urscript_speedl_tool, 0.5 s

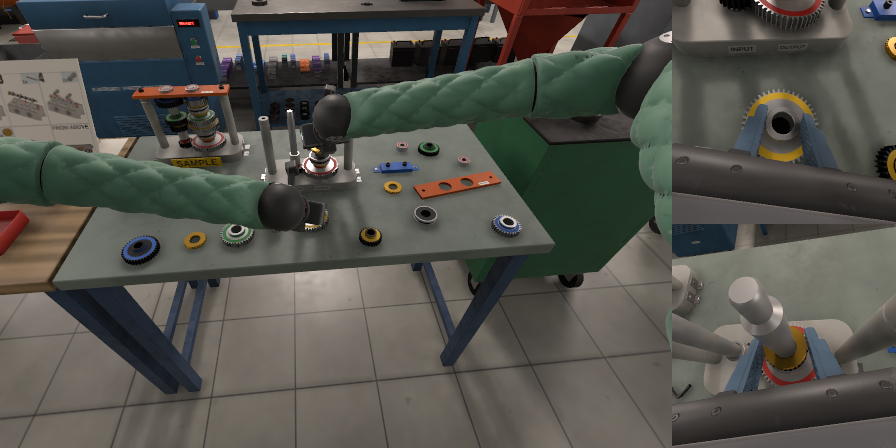R -42 465 738, -19 71 68, 96 0 27, 47. L -62 546 568, 18 71 68, 97 0 -25, 37. Base. Head -6 45. Camera 576, 0 72 69, 100 0 0

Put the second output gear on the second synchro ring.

speedl(in_tool([-0.021, 0.000, 0.020, 0.00, 0.00, 0.00]), a=5) # right
rq_move(169) # right
speedl(in_tool([0.001, -0.001, -0.003, 0.00, 0.00, 0.00]), a=5) # left
rq_move(192) # left
set_base([0.000, 0.000, 0.000])
set_head([0.00, 0.00])
